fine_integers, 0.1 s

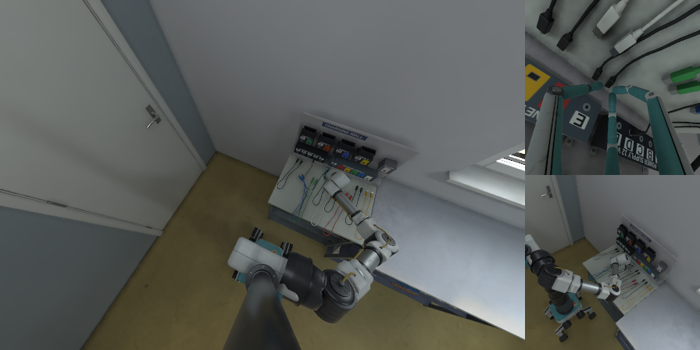R 732 -173 794, 56 15 -82, -25 97 0, 14, tips 0 -27 200, 6 3 200, -6 3 200. Base. Camera 39 17 1933, 38 18 -91, 41 -91 -1
73198,-17257,79409,-3229,25115,1057,1388,0,-2667,19970,578,319,20013,-596,318,19985,0,0,0

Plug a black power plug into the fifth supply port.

73169,-17307,77760,-3116,25135,1037,1276,0,-2673,19967,507,296,19998,-518,293,19967,-3,4,0
